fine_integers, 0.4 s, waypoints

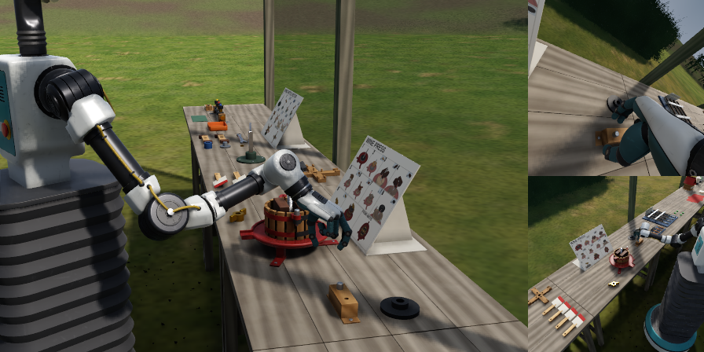R 479 -521 134, 3 -5 -100, 50 -86 6, 49, tips 15 15 124, 23 79 125, 6 79 125, -10 40 66, -21 39 60. Base. Camera -483 -1423 684, 62 74 -28, 76 -65 -1
47922,-52125,13400,29757,8070,204,4852,1503,1508,12415,2335,7865,12540,625,7855,12522,-950,4013,6579,-2150,3904,5962,0,0,0

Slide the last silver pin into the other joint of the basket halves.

45517,-58240,8774,29741,8047,222,4871,1510,1483,12393,2332,7870,12538,621,7891,12499,-950,4010,6562,-2135,3905,5967,-4,-10,0
